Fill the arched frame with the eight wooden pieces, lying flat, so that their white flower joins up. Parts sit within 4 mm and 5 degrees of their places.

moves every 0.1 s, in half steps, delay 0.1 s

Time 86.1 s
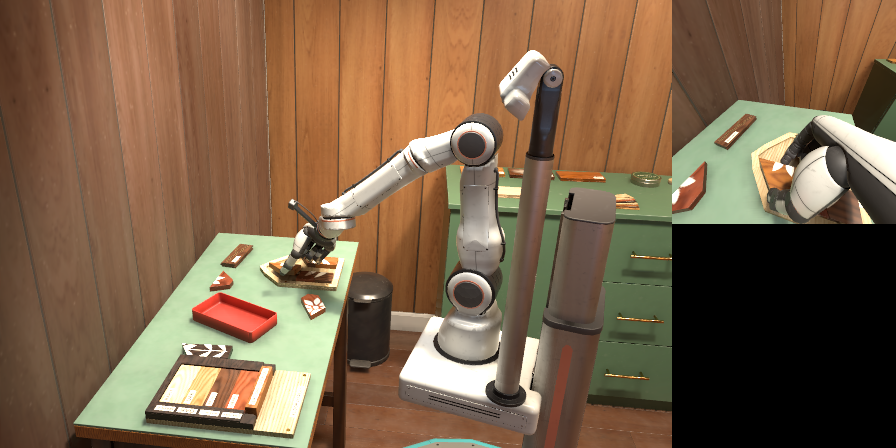C524 R466709652444583501515509598027t522533677i521599678m509564589r486561579l469559572e576594584

R500514500
R502508499
R505502496
R505498494
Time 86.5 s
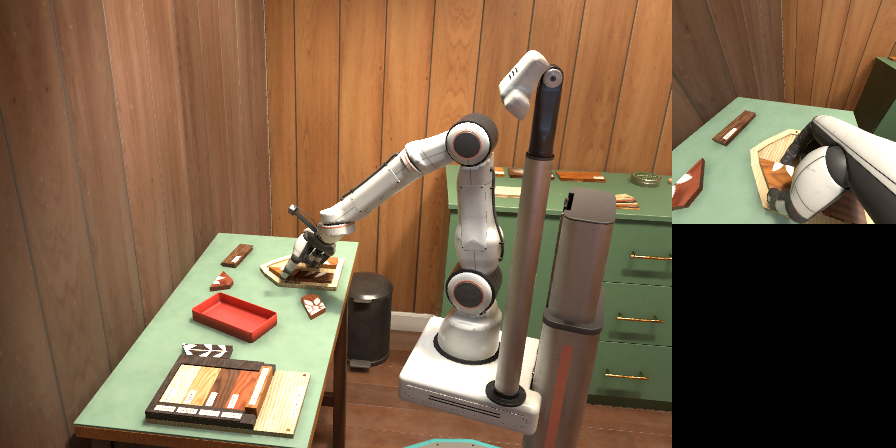C524 R466712651444583501515509598027t522533677i521599678m509564589r486561579l469559572e575594584

R504498495
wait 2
Rt501509498i502491498
Rt500503500i500497500
Rt500499500i500501500
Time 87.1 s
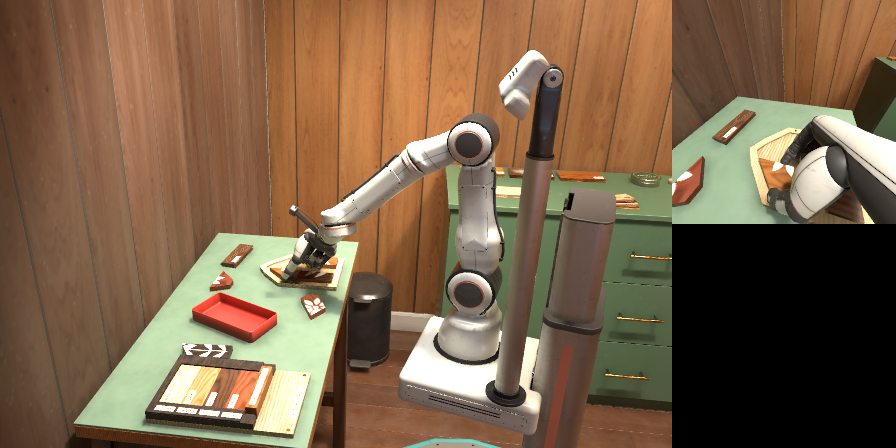C524 R466712651444583501515509598027t522533677i521599678m509564589r486561579l469559572e576594584

Rt500499500
Rt500498500i500502500
Rt500498500i500502500
Rt500495500i500506500m500499503r500499502l500499502
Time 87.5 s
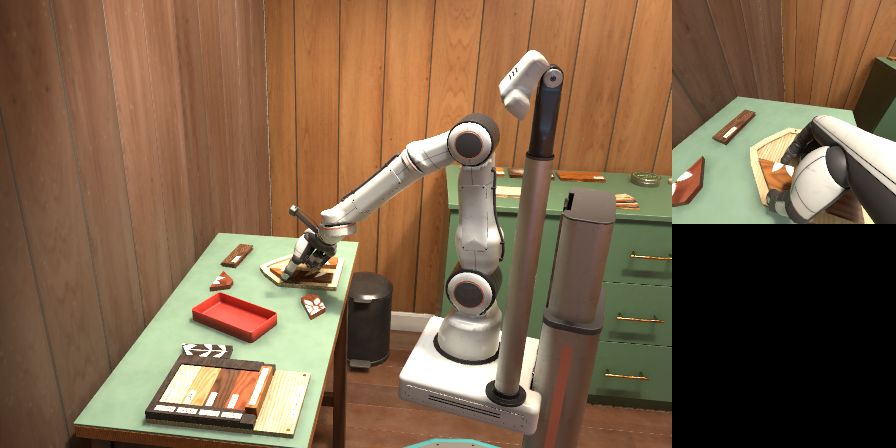C524 R466712651444583501515509598030t521531677i521601678m509564589r486561579l469559572e576594584

Ri500505500m500499508
Rt500497500m500499508r500497508l501497507
Ri500502500m500500509r500498506l501498504
Rm500500508r500496506l501498508
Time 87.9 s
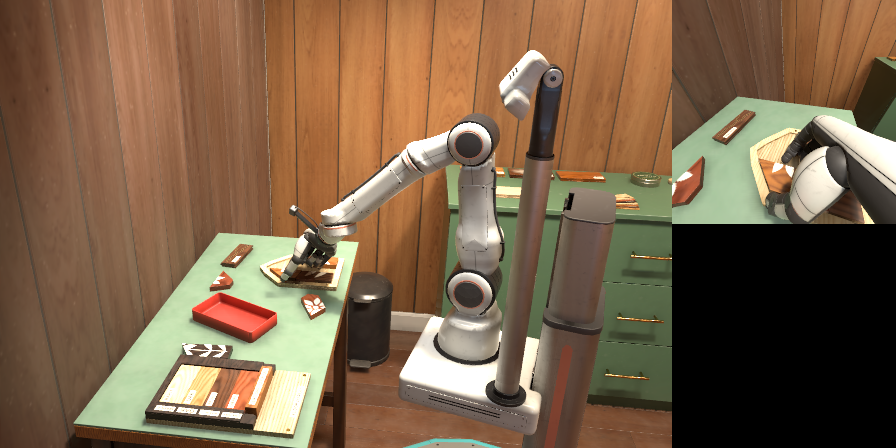C524 R466712651443583501515509598036t521527677i521606678m509563597r486558585l469557577e576594584

R496500498m500499507r500498505
R491500494l501499505
R493500490r500500503
R497500490r500501502l501500502
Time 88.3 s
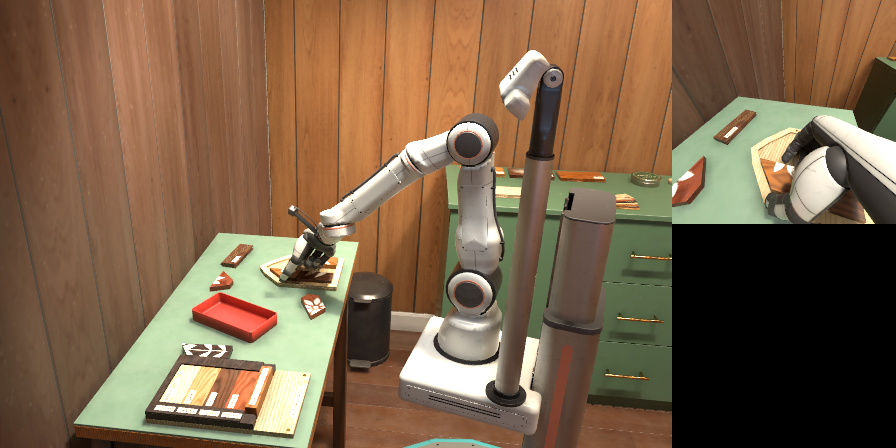C524 R465712650444583501515509598037t521526677i521607678m509562604r486556591l470555583e575594584

R499500491r500501502
R501500494i501499500r500501502
R500500497
Ri500498500
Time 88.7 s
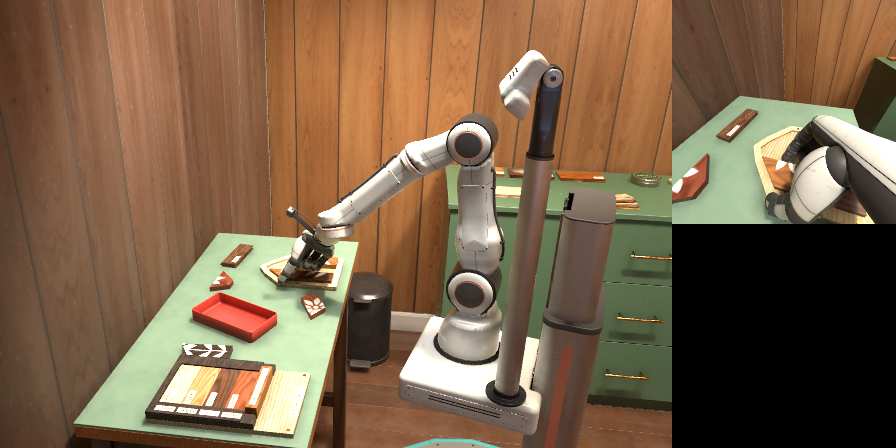C524 R465712648444583501515509598037t521526677i521608678m509562605r486557593l470555585e575594584

R502500506
R503500510
R501500509
hold
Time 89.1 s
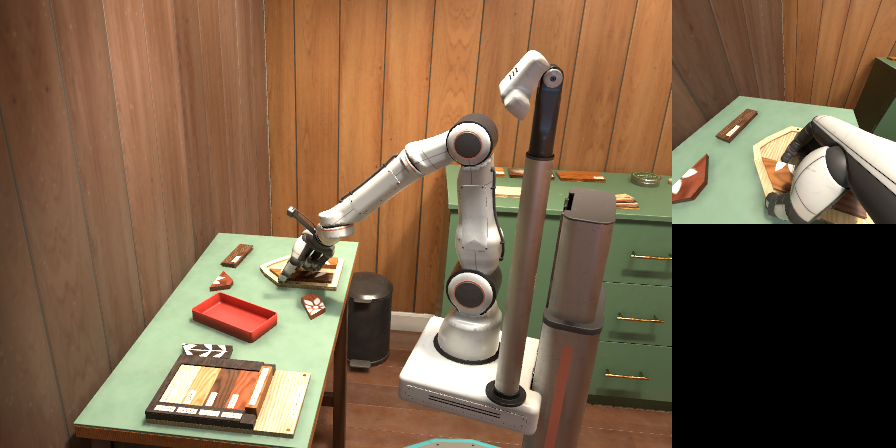C524 R465712649444583501515509598036t521526677i522605678m509562605r486557594l470555585e575594584

R501498502
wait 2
Ri500501500
R502496499t500498500i500503500
R502480499t500496500i500505500
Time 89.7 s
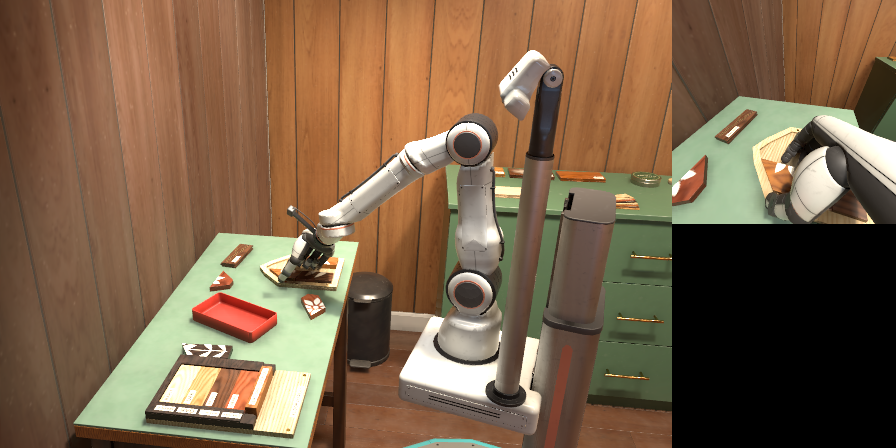C524 R465712650444583501515509598036t521526677i522606678m509562605r486557594l470555585e575594584

R498462501500498500500
R485462503501486494500t500498500
R472474503502472486500
R461484504503462483500
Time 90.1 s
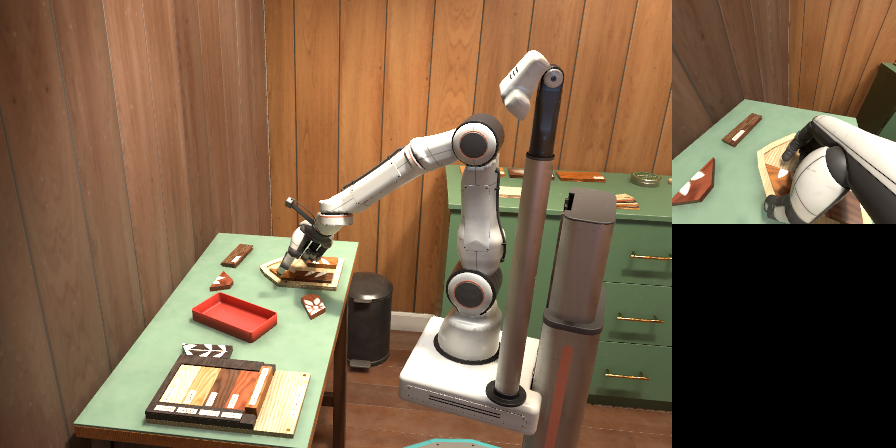C524 R462705650448585495505508600042t521523677i522610678m509562605r486557594l470555585e577594583

R459490505503460483500
R461496504504460485500
R462496502506460488500
R464496501506464491500
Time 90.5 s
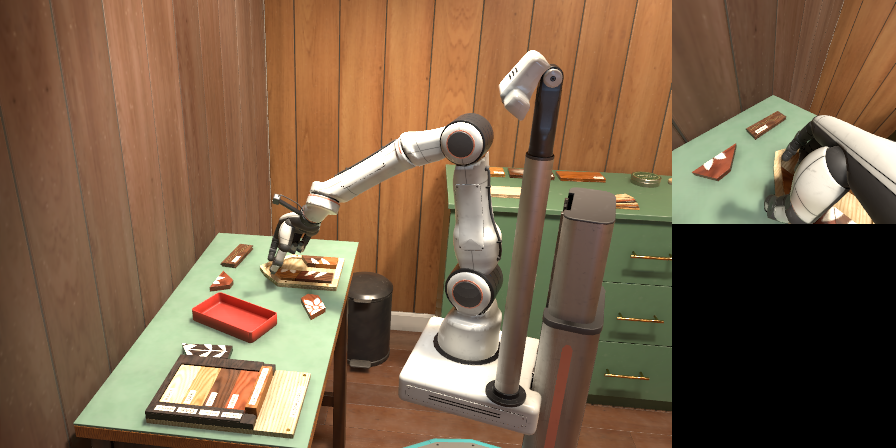C524 R453705650461591484476507597042t521523677i522610678m509562605r486557594l470555585e571595587

R470496502505468494500
R477498502505476496500
R486500501502484499500
R484500499502482499500
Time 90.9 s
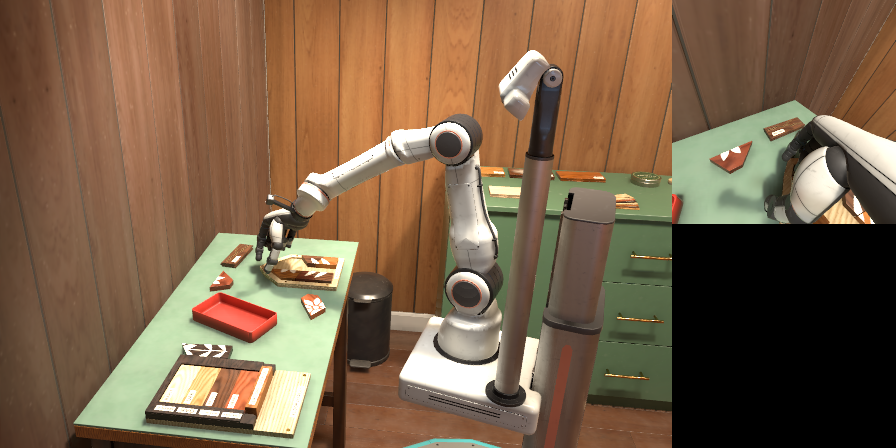C524 R448704650469593480458506591042t521523677i522610678m509562605r486557594l470555585e566596590

R478500501503474500500
R471496501503470500500
R471498501503470500500
R473498500501472502500
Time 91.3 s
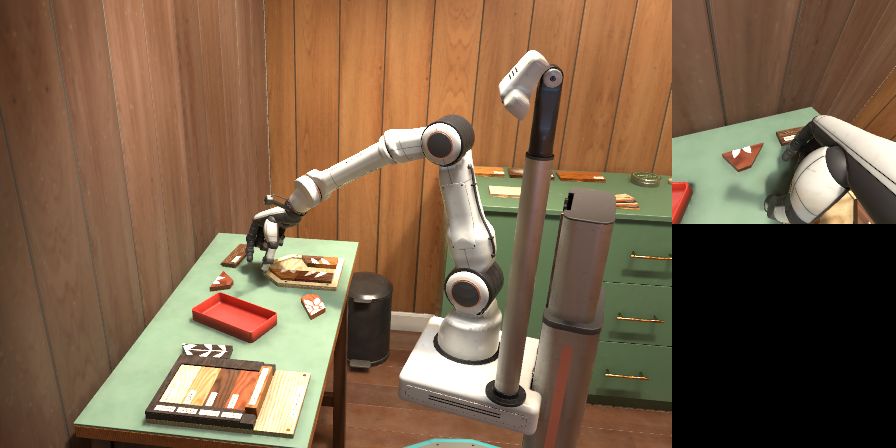C524 R442704649474593475440505580042t521523677i522610678m509562605r486557594l470555585e562597594

R477498502501474504500
R481498501501478504500
R486498501500484503500
R484498499498482504500
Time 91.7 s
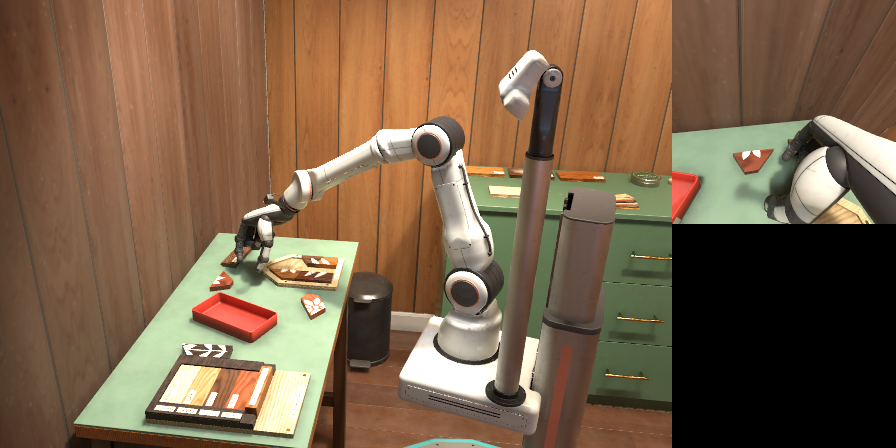C524 R438704649477593472429503570042t521523677i522610678m509562605r486557594l470555585e559599597

R476498500496474505500
R468500503495466506500
R462500502491462509500
R465498503490464510500
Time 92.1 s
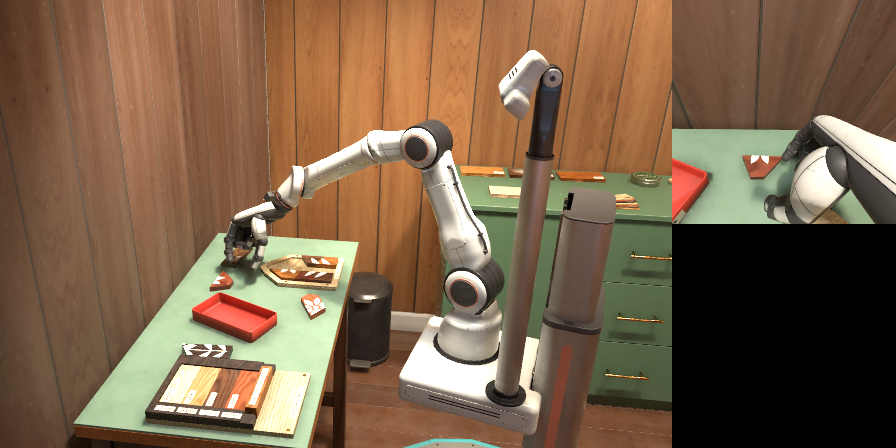C524 R432705649481592465415503553042t521523677i522610678m509562605r486557594l470555585e553602602

R477498502491474509500
R487500502493484507500
R486500501492484506500
R480502500491480504500
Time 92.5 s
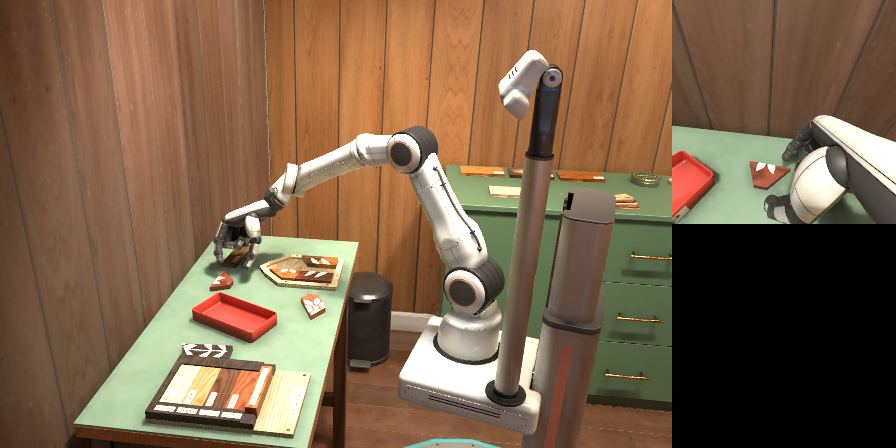C524 R426704649484588455406500534042t521523677i522610678m509562605r486557594l470555585e544609612

R478506501491480504500
R484510502491482504500
R490510500494488505500
R496510501497496502500
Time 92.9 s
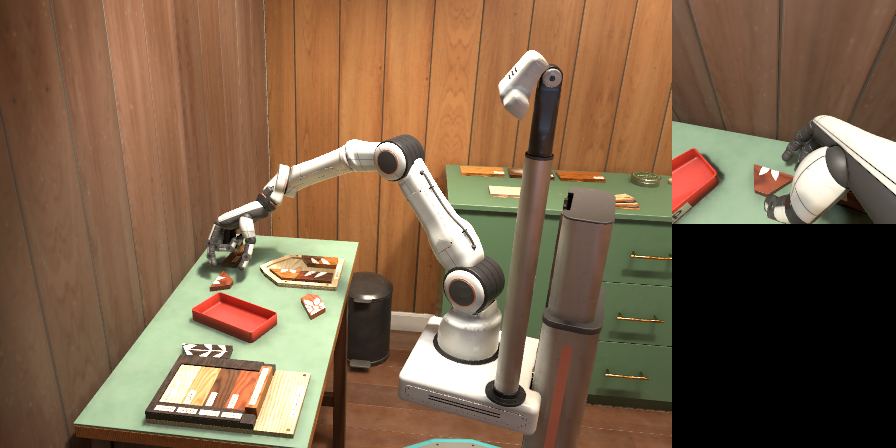C524 R422706649488585448402500521042t521523677i522610678m509562605r486557594l470555585e538616618

hold
R502500499
hold
hold
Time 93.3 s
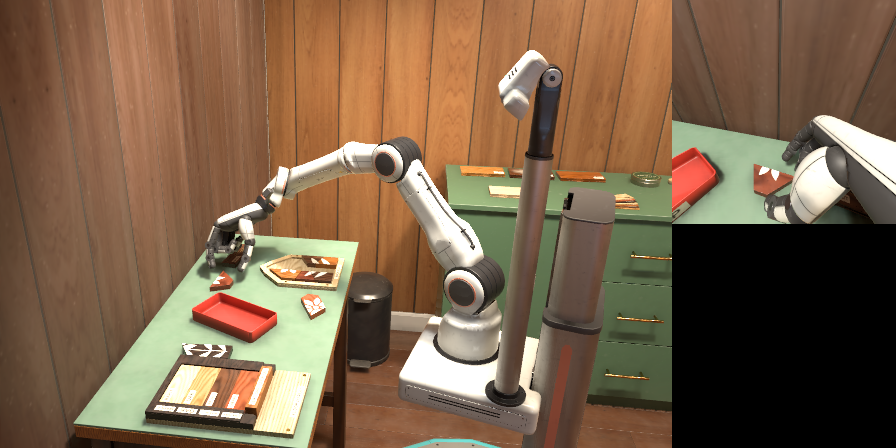C524 R422707649488585448402499521042t521523677i522610678m509562605r486557594l470555585e537617619

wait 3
R503498498
hold
hold
R499502488
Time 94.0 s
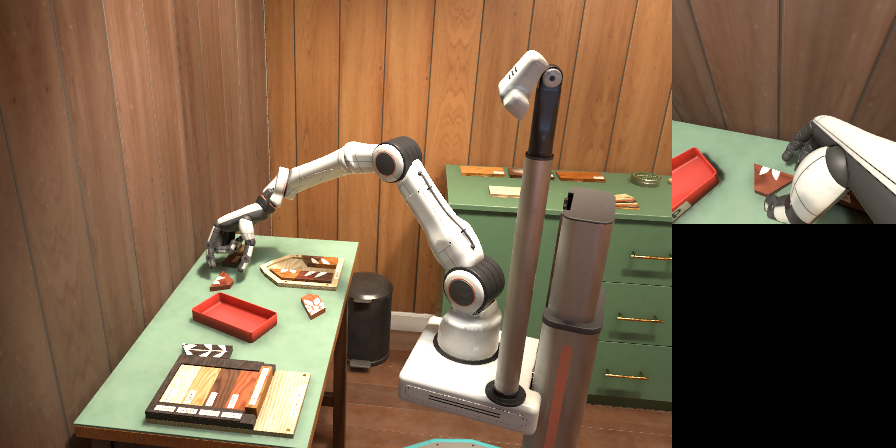C524 R422707649488585448402499521042t521523677i522610678m509562605r486557594l470555585e538617619

R496506478
R495510472502500499500
R496512474
R498520477
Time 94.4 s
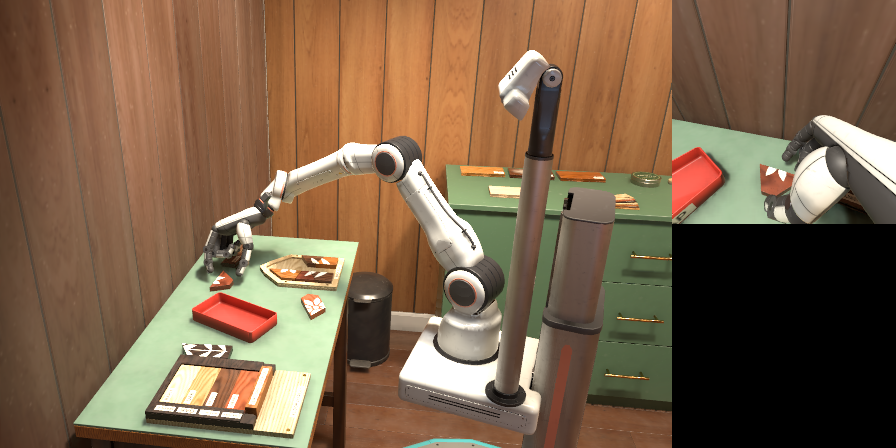C524 R421710644489585448402500521042t521523677i522610678m509562605r486557594l470555585e537616616

R500526483
R499524491
R500518497
hold
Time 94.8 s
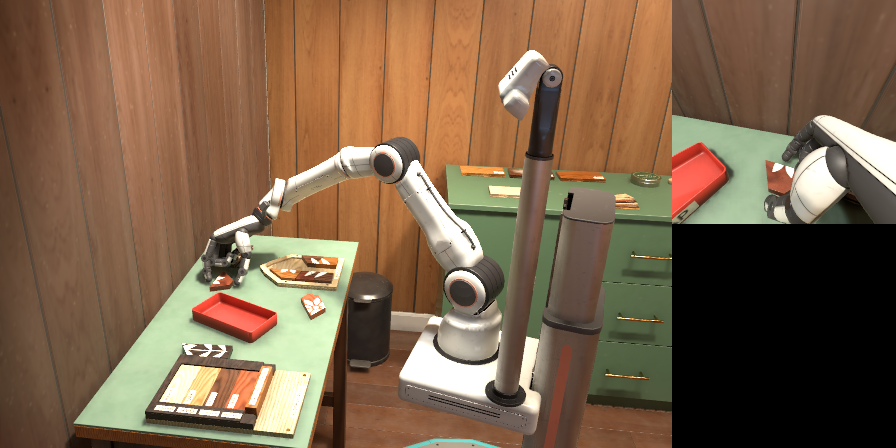C524 R420715641489585448402500521042t522523677i522610678m509562605r486557594l470555585e536617616

R503500500
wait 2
R502498499t499507500i500494500
R502494499t499512500i500489500
Rt499513500i500488500
R503496500t500511500i500488500
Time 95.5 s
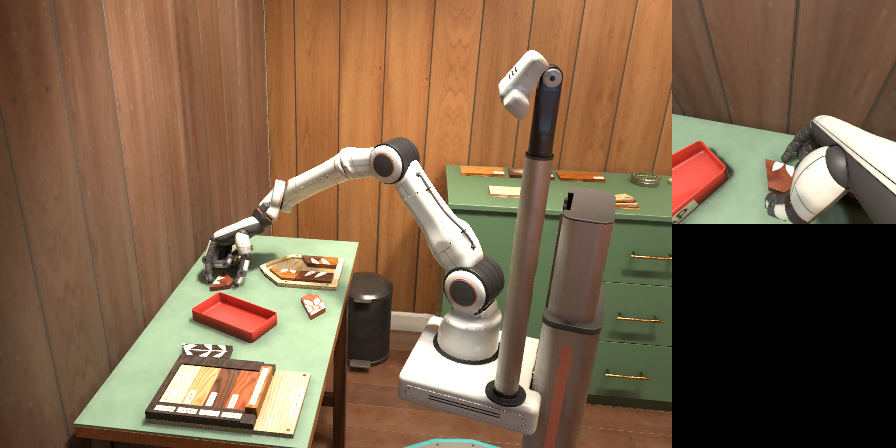C524 R420715641489585448402500521029t521531677i522602678m509562605r486557594l470555585e536617616

Rt500502499i500497499r500500499l500500499
Rt501506498i501493498m500500497r500501496l500500497
Rt501511497i501488497m500500495r500500496l501500496
Ri501489498r500500496l501501496
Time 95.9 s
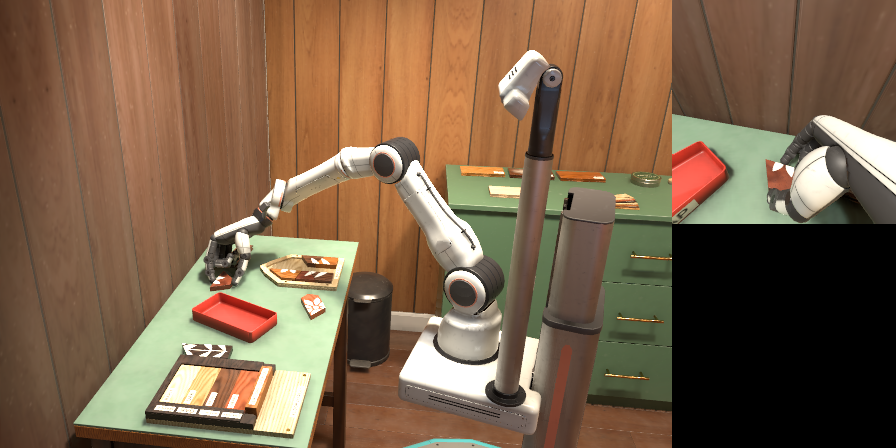C524 R421715641489585448402500521027t521533677i522600678m509562604r486557592l470555584e536617616

Rt501513498i501488498m500500495r500500496l501501496
Rm500500496r499500496l501501496
Rm500500496r499501496l500501497
Rm500500496r500501496l500501497
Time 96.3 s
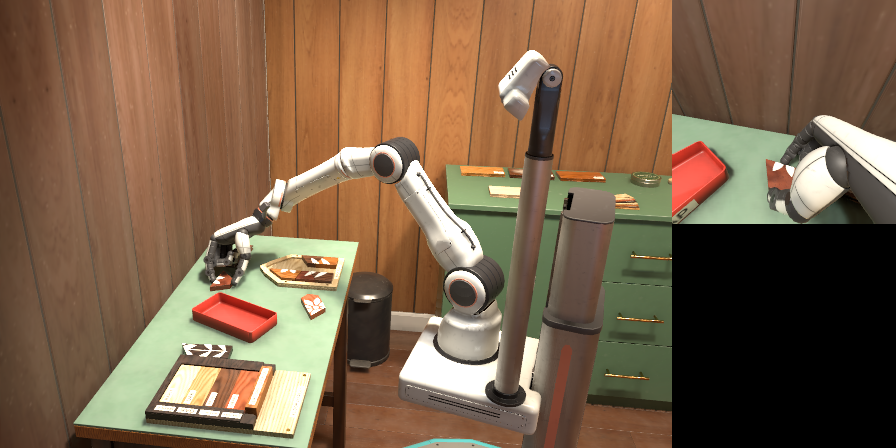C524 R421715641489585448402500521025t521534677i521600678m509562597r486557586l470557578e536617616

Rm500500496r500501496l500501497
Rm500500496r500501496l500501497
R502494499m500501496l500501497
R502482499r499502498l500501498
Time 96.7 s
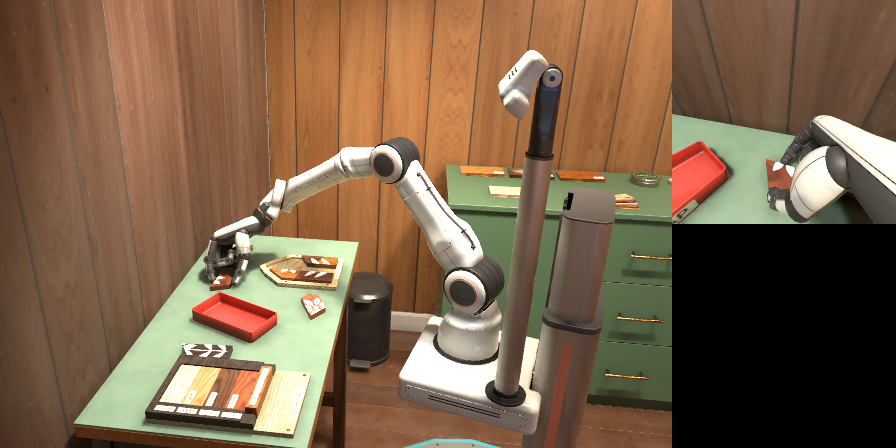C524 R421715641489585448402500521025t521534677i521600678m509562592r486558582l469558575e536617616

R502466499
R503454500m500501499r499502499l500501499
R503452500
R503458500
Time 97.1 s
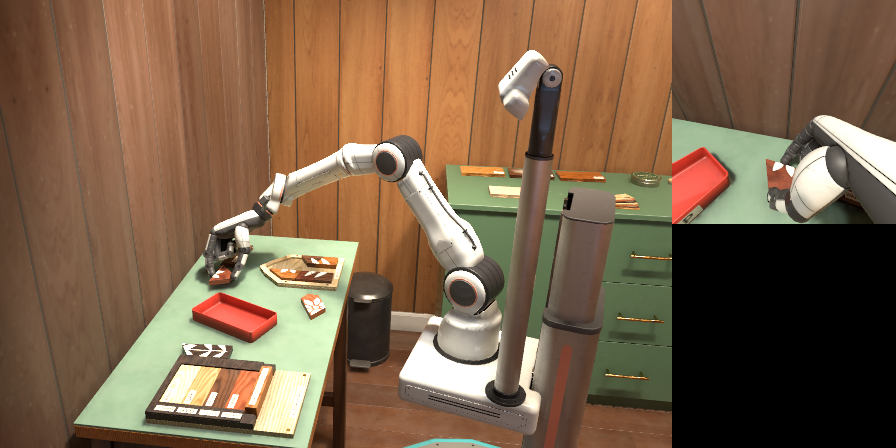C524 R421707641488585449402500521026t521534677i521600678m509563589r485560580l469560572e538614615

R502466499
R502478499
R502484499
R502492499
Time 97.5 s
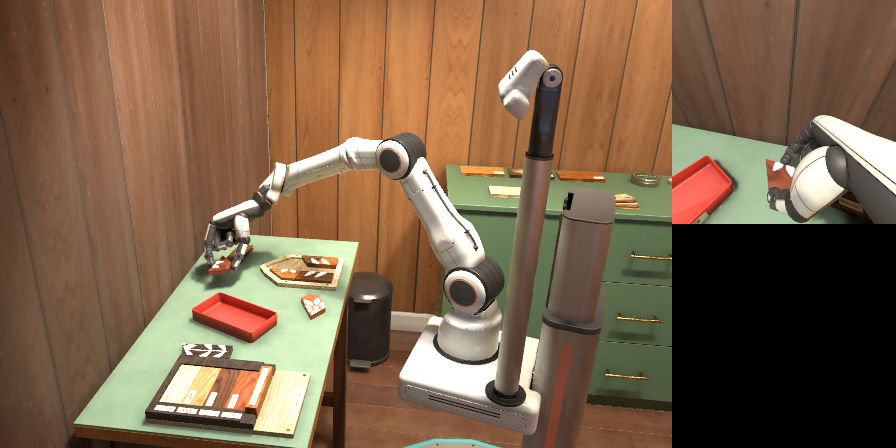C524 R421701641489585449402500522026t521534677i521600678m509564589r485561580l468560572e540613614

hold
R502498499
Rt500512497i502487497
B500499500
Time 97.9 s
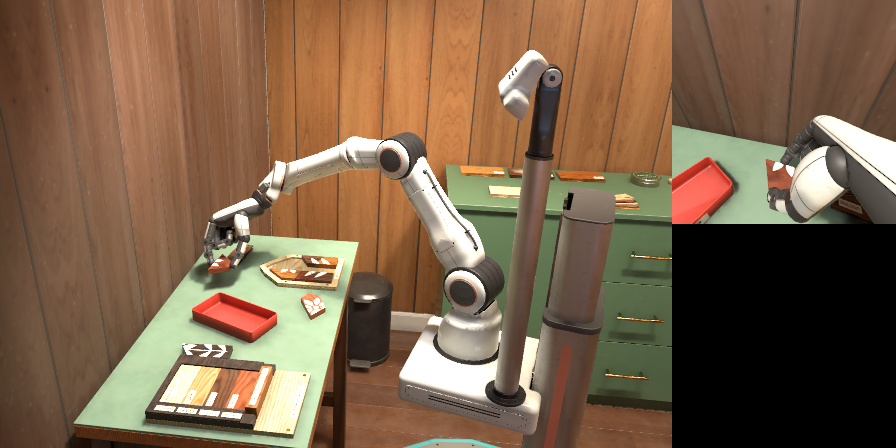C524 R421701641489585448402500521026t521534677i521600678m509564589r485561580l468560572e540613614

B501493500
B504482500
B507470500
B510458499
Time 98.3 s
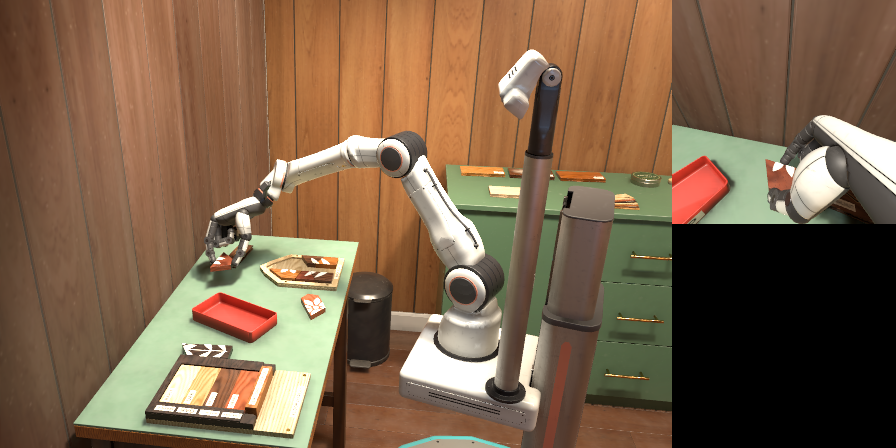C524 R422701648489585449402500521026t521534676i522599678m509564589r485561580l468560572e541613621

B511449499
B513443499
B514439500
B514438500
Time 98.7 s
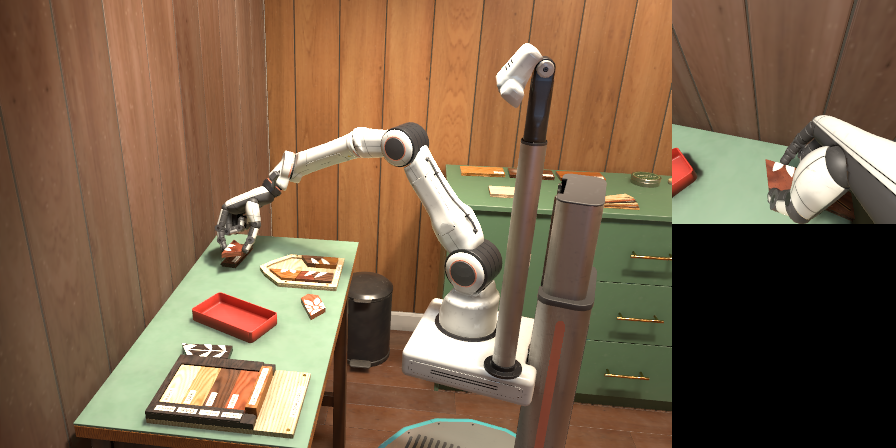C524 R427701673488585449402500522026t521534676i522599678m509564589r485561580l468560572e546613645

B513441499
B512445499
B510453499
B508463500
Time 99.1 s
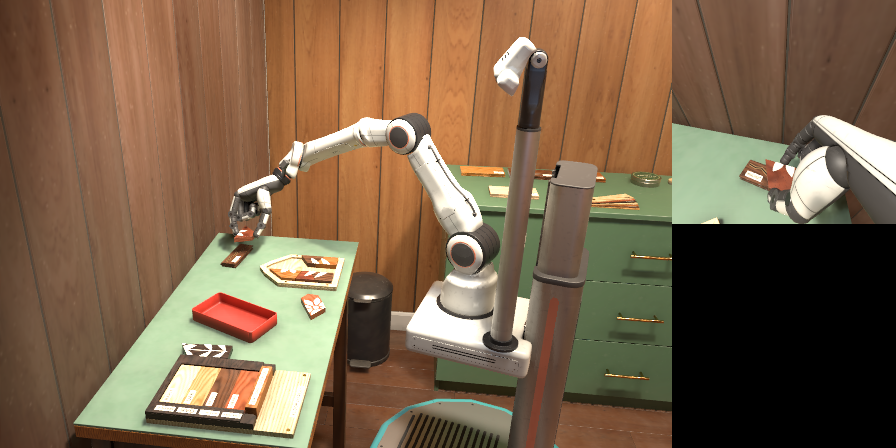C524 R431701696488585448402500522026t521534676i522599678m509564589r485561580l468560572e549613664

B506475500
B503487500
hold
hold
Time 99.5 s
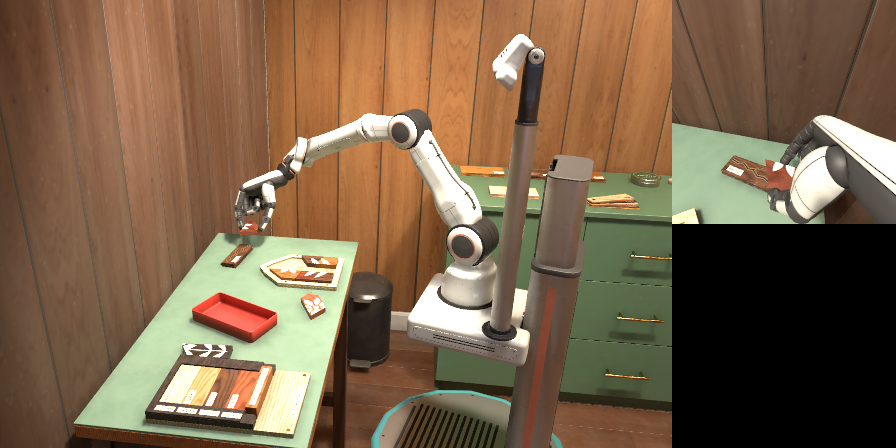C524 R433701705488585448402500522026t521534676i522599678m509564589r485561580l468560572e552613677

hold
hold
R503498498500498500500
R509498491500488500500
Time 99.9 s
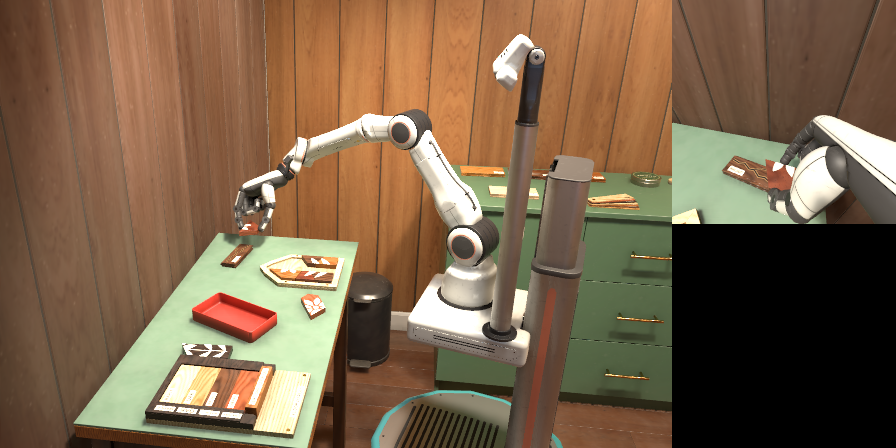C524 R433701704489585448402500521026t521534676i522599678m509564589r485561580l468560572e552613676

R517500486500476500500
R526502474500460497500
R535502463499446496500
R542502455499436496500
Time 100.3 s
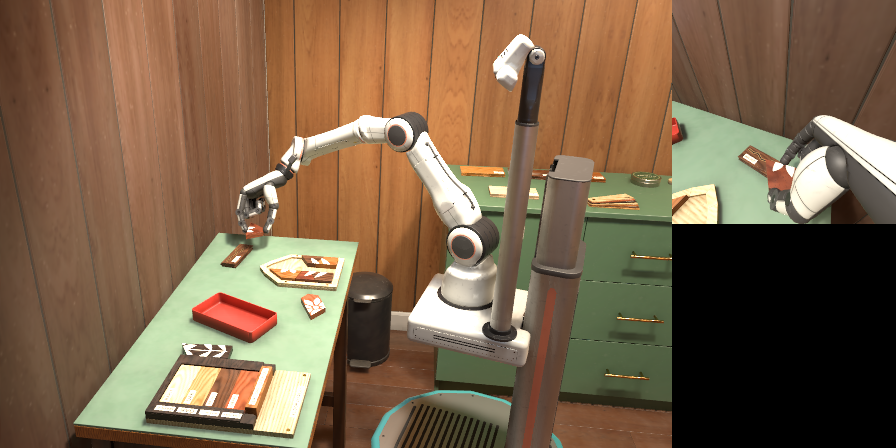C524 R439701699504585448400501493026t521534676i522599678m509564589r485561580l468560572e548617679

R547504452499428496500
R546504447501426494500
R548504443500424493500
R548502443500426493500
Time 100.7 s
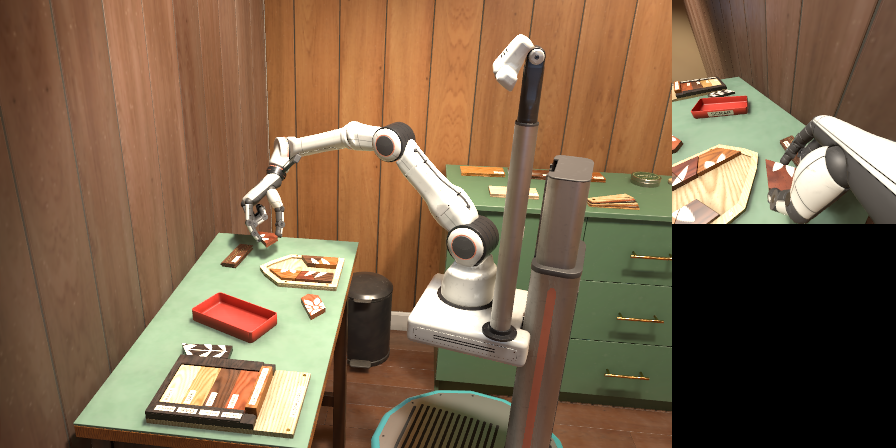C524 R449702690529586458414504449026t521534676i522599678m509564589r485561580l468560572e541623681

R550502442501424494500
R549502445501428494500t502513498i501489498
R547504446503432493500
R541504454503444493500
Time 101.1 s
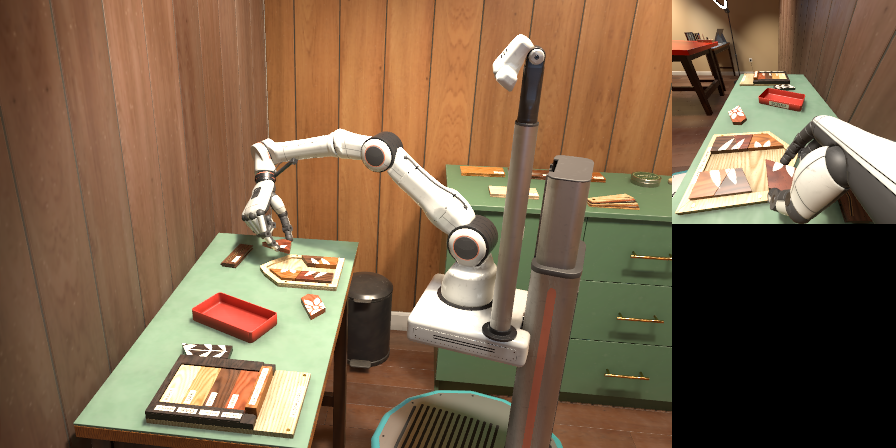C524 R462703679549586484458507410026t521534676i521599678m509564589r485561580l468560572e532630675

R534504461501454494500
R525508472499466496500
R519510479500476497500
R513512488500486497500
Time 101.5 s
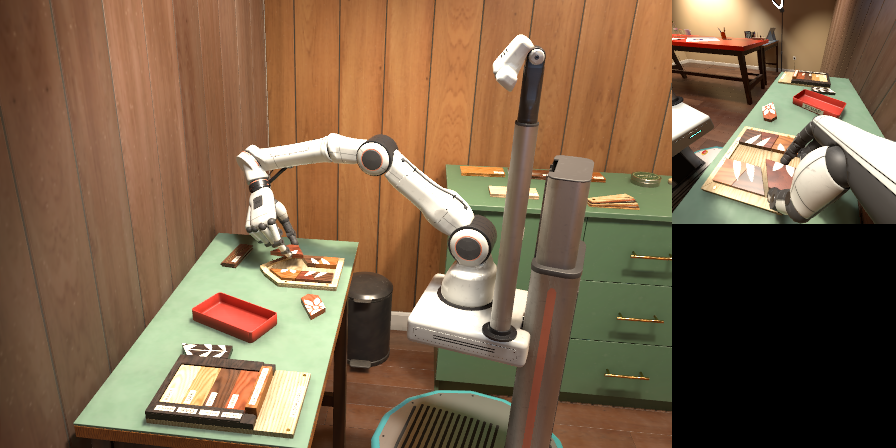C524 R467705673552585498482509402026t521534676i521600678m509564589r485561580l468560572e530630671

R506512495
hold
hold
hold
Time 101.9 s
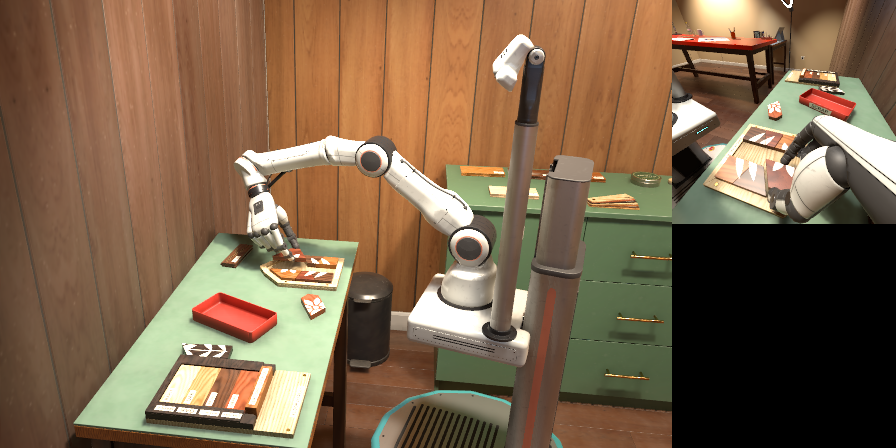C524 R468707672553585500486509401026t521534676i521600678m509564589r485561580l468560572e529631669

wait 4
R503504498
R505508496499498498500
R504512499
R503516500500500500500
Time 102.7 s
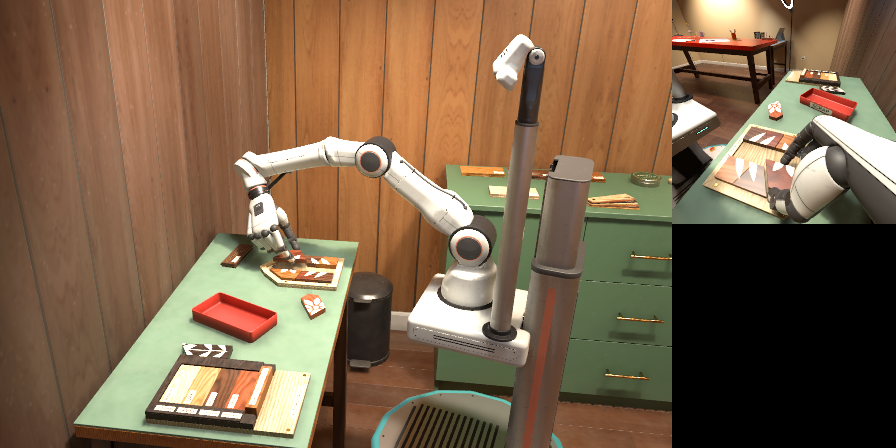C524 R468708672554584500487509401026t521534676i521600678m509564589r485561580l468560572e528631669

R503516500
R503512500
R504506502
R504502505
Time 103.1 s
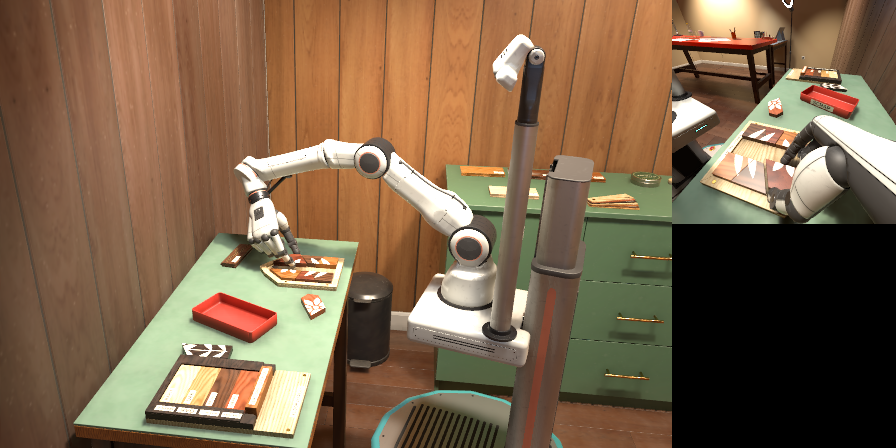C524 R468712672554584500487509401026t521534676i521600678m509564589r485561580l468560572e528632670

R504500505
R505498504
R504498502
hold
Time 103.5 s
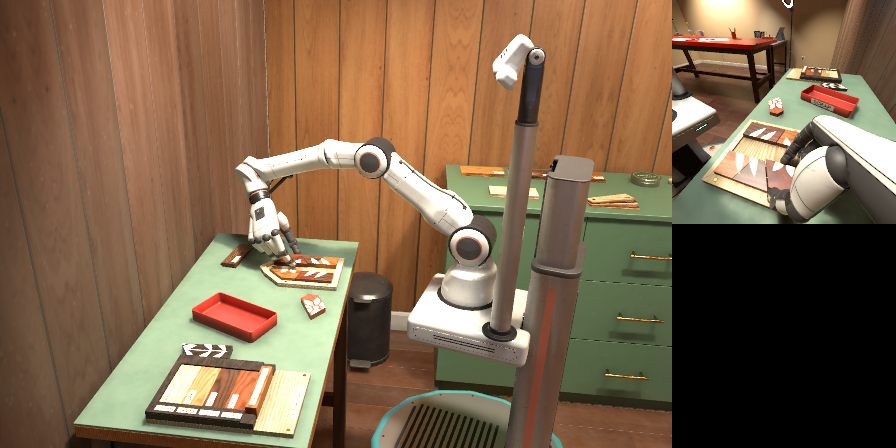C524 R469712673554584500487509401026t521534676i521600678m509564589r485561580l468560572e528632670

hold
Rt500506499i501494499
Rt500501500i500499500
Rt500499500i500501500
Rt500499500i500502500
Rt500498500i500502500
Rt500497500i500503500
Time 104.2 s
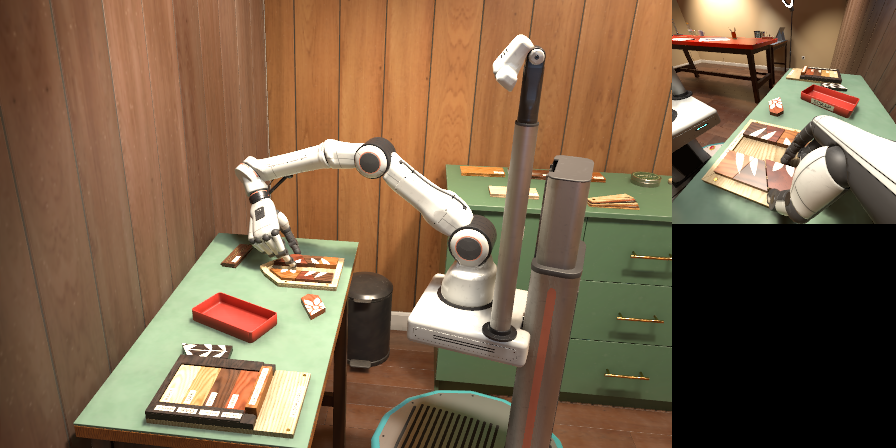C524 R469712673554584500487509401029t521532677i521602678m509564589r485561580l468560572e528632670

Rt500495500i500504500m500499506r500500504l501497503
Rm500499508r500498505l500498504
Rm499499508r500497510l501497508
Rm499500509l501499505
